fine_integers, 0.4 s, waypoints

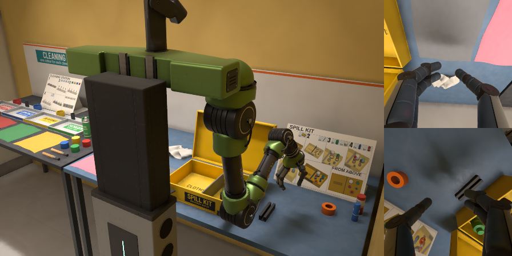R 499 -310 978, 0 1 -100, -75 67 0, 62, tips 0 -40 145, 12 38 146, -12 39 147. L 480 444 1042, 18 0 -98, 0 100 0, 26, tips 0 22 146, 12 -21 147, -12 -21 147. Base. Camera -759 -637 1736, 78 51 -38, 54 -84 -1
49890,-30955,97762,-12841,28669,86,6172,0,-4010,14492,1152,3842,14619,-1151,3901,14664,47973,44420,104210,-41,29631,16,2630,0,2250,14580,1152,-2099,14677,-1151,-2082,14662,0,0,0

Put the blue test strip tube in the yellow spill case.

54435,-47063,96934,-10540,29599,-53,6208,0,-4013,14494,1151,3919,14622,-1151,3888,14669,47975,44398,104216,-42,29633,35,2659,0,2244,14584,1151,-2109,14672,-1152,-2092,14657,-14,-9,-4
